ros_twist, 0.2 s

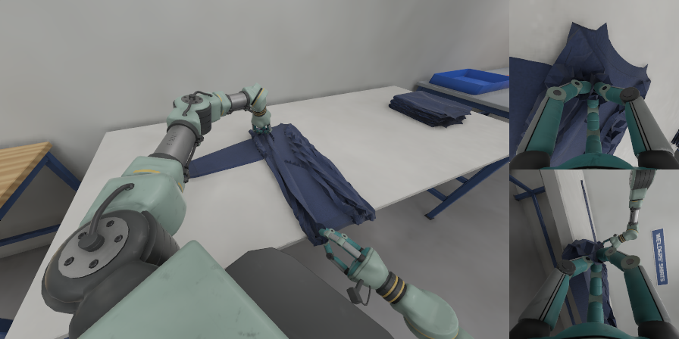R 383 51 29, 12 99 1, 68 -9 72, 0, tips 0 -3 148, 13 5 147, -3 6 149. L 699 518 44, 46 18 -87, 75 46 48, 6, tips 0 8 146, 10 -7 146, -9 -8 146. Base. Head 41 43. Camera 88 55 488, 55 47 -68, 65 -76 0

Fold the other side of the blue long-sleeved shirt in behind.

right_twist: {linear: {x: 0.014, y: -0.009, z: -0.015}, angular: {x: 0.02, y: 0.25, z: -0.03}}
right_gripper: {position: 0.020}
right_thumb: {thumb_x: 0.000, thumb_y: 0.000, thumb_z: 0.000}
right_index: {index_x: 0.000, index_y: 0.000, index_z: 0.000}
right_middle: {middle_x: 0.000, middle_y: 0.000, middle_z: 0.000}
left_twist: {linear: {x: 0.022, y: -0.012, z: -0.032}, angular: {x: 0.02, y: -0.06, z: 0.03}}
left_gripper: {position: 0.000}
left_thumb: {thumb_x: 0.000, thumb_y: 0.000, thumb_z: 0.000}
left_index: {index_x: 0.000, index_y: 0.000, index_z: 0.000}
left_middle: {middle_x: 0.000, middle_y: 0.000, middle_z: 0.000}
cmd_vel: {linear: {x: 0.000, y: 0.000}, angular: {z: 0.00}}
head: {pan: 0.00, tilt: 0.00}
